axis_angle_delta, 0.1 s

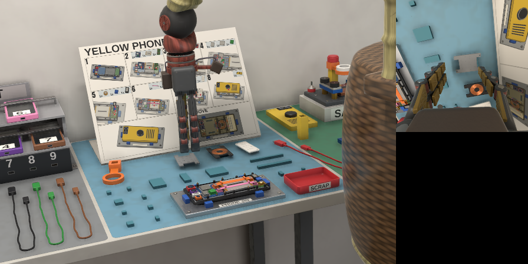R 658 161 867, -1 1 -100, 93 -37 -1, 73. Base. Camera -623 825 1386, 83 -45 -33, -50 -87 -7

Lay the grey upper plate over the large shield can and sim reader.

position: 1.0 0.0 -1.4; rotation: 0.02 -0.08 1.00 5.0; gripper: 7.2
base: 0.0 0.0 0.0
